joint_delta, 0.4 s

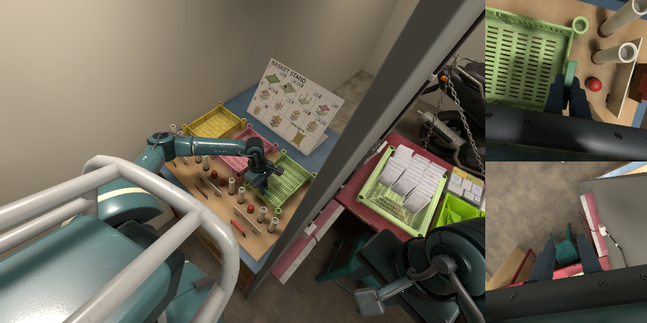R joints 132 41 -93 104 -52 106 -113, 359 -162 471, 0 0 -100, 0 100 0, 32. L joints 53 48 -60 92 -99 77 -45, 491 205 100, 5 -35 -94, -99 -15 0, 9. Torso joints 467. Base. Camera 140 -69 897, 37 44 -82, 81 -59 5

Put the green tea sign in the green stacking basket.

L492494496487494488491491 B500500500
